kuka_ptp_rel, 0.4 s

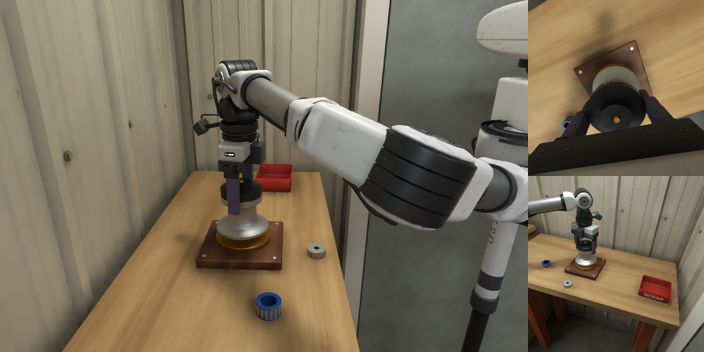R joints -43 107 76 103 71 98 -48, 705 -94 960, 1 -1 -100, -27 -96 0, 79. Torso joints 525. Camera 679 551 1249, -3 -93 -35, -100 3 -1

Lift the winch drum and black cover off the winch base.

PTP_REL {A1 1.73, A2 5.99, A3 -5.18, A4 -7.76, A5 -5.63, A6 6.24, A7 2.28}
GRIP(68.5)
